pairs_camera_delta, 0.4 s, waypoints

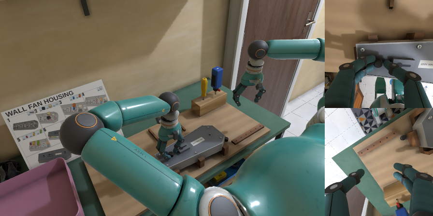R 377 -33 929, 8 79 60, -99 12 -3, 66, tips 0 -42 145, 12 41 146, -12 41 146. L 34 171 814, 6 80 59, 85 -35 39, 19, tips 0 19 145, 12 -16 146, -12 -17 147. Base. Camera 736, -7 -79 -60

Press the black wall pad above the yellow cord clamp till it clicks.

R: grip=+1 thumb thumb_x=+0 thumb_y=+0 thumb_z=+0 index index_x=+0 index_y=+0 index_z=+0 middle middle_x=+0 middle_y=+0 middle_z=+0 | L: position x=+0 y=-2 z=-2 grip=+3 thumb thumb_x=+0 thumb_y=+1 thumb_z=+0 index index_x=+0 index_y=-2 index_z=+0 middle middle_x=+0 middle_y=-1 middle_z=+0 | base forward=+0 left=+0 turn_left=+0.0
